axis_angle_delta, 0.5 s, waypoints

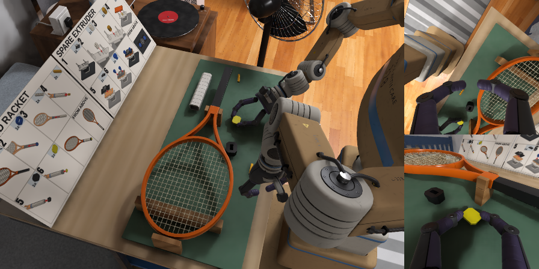R 460 -80 33, 70 57 -43, 64 -77 1, 30, tips 0 -23 146, 0 23 146. L 330 248 179, 0 0 -100, 82 57 0, 18, tips 0 18 130, 0 -17 130. Base. Camera 366 660 975, 17 -55 -82, -96 -30 0

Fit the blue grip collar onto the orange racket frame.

right position: -0.9 1.8 -1.2; rotation: 0.00 0.07 1.00 13.2; gripper: 1.6; thumb: 0.0 0.1 0.0; index: 0.0 -0.2 0.0
left position: 0.0 0.0 0.0; gripper: 1.8; thumb: 0.0 0.0 0.0; index: 0.0 -0.1 0.0
base: 0.0 0.0 0.0
